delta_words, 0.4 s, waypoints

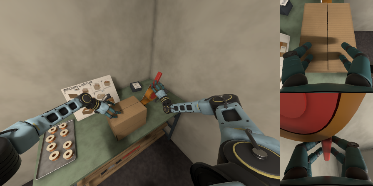R 123 407 631, -36 -37 86, -73 -46 -51, 15, tips 18 -15 130, 19 16 131, -19 16 131, -19 -15 130. L -174 501 435, 53 77 37, 57 1 -82, 74, tips 19 45 131, 19 -45 132, -19 -45 131, -19 44 131. Base. Head -27 38. Camera 721, 0 62 78, 100 0 0

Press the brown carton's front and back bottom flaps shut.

R left 15 up 3 near 9 tipnear 5 tipleft 6 close 14t500527486i500462475m500461475r500538474 L right 2 down 7 away 1 tipaway 0 open 1t500500500i500500500m500501501r500501501 B500500500 E500500
